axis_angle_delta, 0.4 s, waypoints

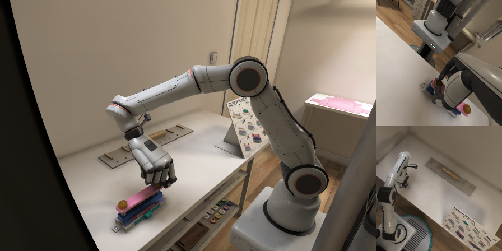R 456 254 878, 0 1 -100, -99 -17 0, 12, tips 24 43 154, 25 88 157, 9 64 89, -14 61 79, -31 59 72. Base. Camera -19 693 1406, 57 -71 -41, -76 -65 7

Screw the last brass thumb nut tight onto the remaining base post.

position: 0.1 0.0 -0.1; gripper: 2.0; thumb: 0.0 -0.4 0.0; index: -0.1 0.8 -0.1; middle: 0.0 -0.1 0.8; ring: 0.0 -0.2 0.5; little: 0.0 -0.2 0.4
base: 0.0 0.0 0.0
